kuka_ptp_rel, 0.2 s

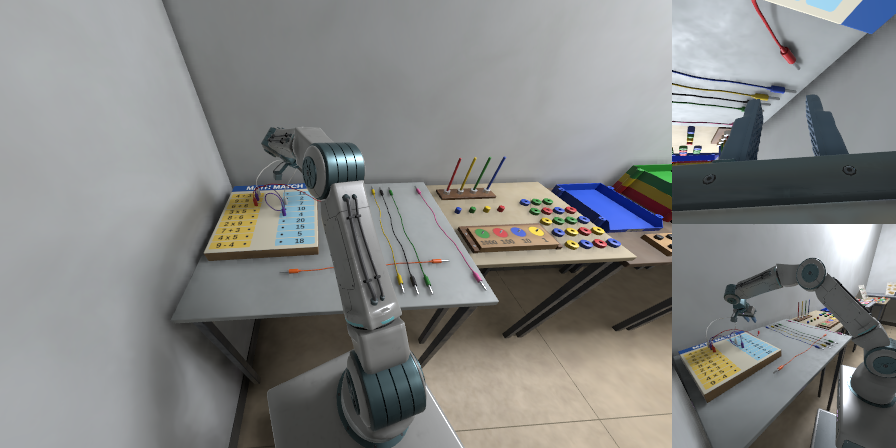R joints 7 42 16 67 -54 75 -77, 713 -122 136, 13 -64 -76, 99 16 3, 36. Torso joints 370. Base. Head -23 43. Camera 0 117 587, 67 -29 -68, -39 -92 0

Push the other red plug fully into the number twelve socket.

PTP_REL {A1 2.85, A2 -3.26, A3 -0.86, A4 10.06, A5 -6.97, A6 -13.23, A7 -2.75}
